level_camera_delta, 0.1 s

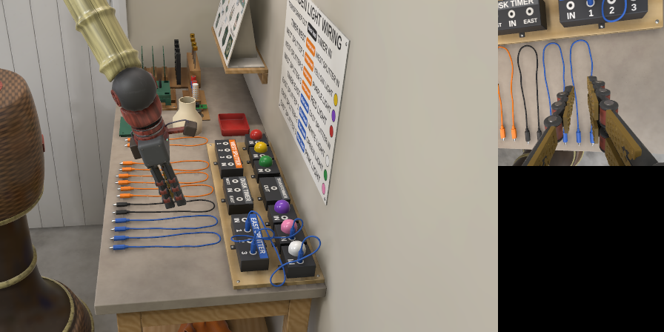R -133 688 1025, 23 96 17, 13 14 -98, 19. Base. Camera 831, 2 51 86, 100 -5 0

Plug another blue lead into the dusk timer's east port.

R440536510491496517500 B500500500
